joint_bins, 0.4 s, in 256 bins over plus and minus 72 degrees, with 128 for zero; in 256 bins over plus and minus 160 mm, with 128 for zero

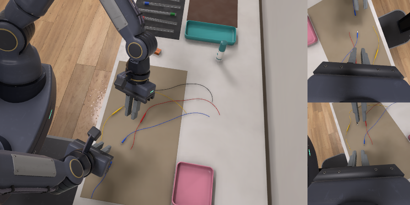R joints 0 29 2 128 62 24 50, 387 -49 63, 17 66 -73, 96 -29 -3, 14. L joints 9 37 23 104 -13 44 81, 442 76 66, -6 -41 -91, -89 44 -14, 14. Torso joints 465. Camera 551 -404 885, -5 54 -84, 99 16 4

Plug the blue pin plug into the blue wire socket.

151 133 125 118 117 157 107 31 115 137 122 119 127 135 144 32 128
